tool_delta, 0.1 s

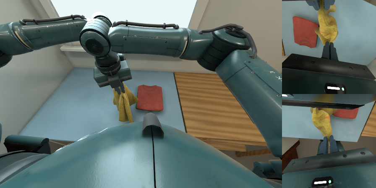R -84 299 252, 8 99 9, 96 -10 27, 8. L -119 310 345, 2 100 -3, -100 2 0, 2. Base. Head 5 52. Camera 615, 0 79 62, 100 0 0

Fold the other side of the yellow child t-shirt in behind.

R514528500496502487501 L490496494504498487498 B500500500
